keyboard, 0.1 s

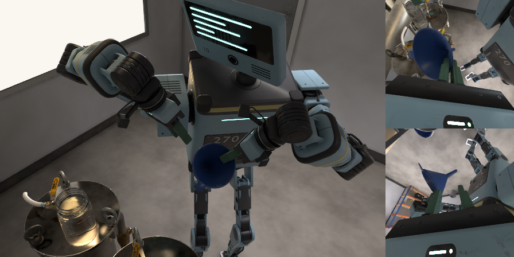R -15 505 620, 49 86 9, -56 23 80, 40. L 106 567 611, -61 74 26, 53 15 83, 6. Camera 854, 2 61 79, 100 -3 0

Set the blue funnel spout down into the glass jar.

R> d1 f4 w2 q2 j1 L> a1 f1 w5 k3 e3 l1 x2
